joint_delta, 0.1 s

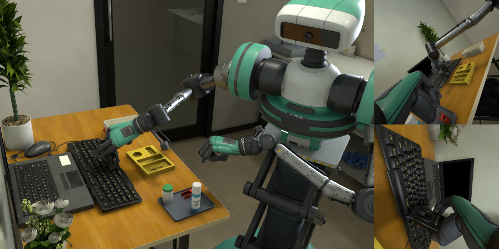R joints -28 53 28 127 4 -73 17, 391 -548 87, -9 -69 -71, 98 -18 5, 40, tips 15 18 124, 23 74 126, 6 74 125, -10 43 55, -22 42 51. L joints 43 15 -79 123 8 -48 31, 287 -229 112, 20 -49 -85, -31 79 -53, 0, tips 21 -44 80, 17 -47 124, 6 -44 74, -10 -41 66, -22 -38 60. Torso joints 202. Base. Camera 1193 248 760, -76 -46 -45, -54 84 5

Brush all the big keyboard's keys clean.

R426450609471537588434485t502530492i499484496m499485495r500499501l501500500 L500500500500499500500500t500500500i500501500m500500500r500500500l500500500 B500500500
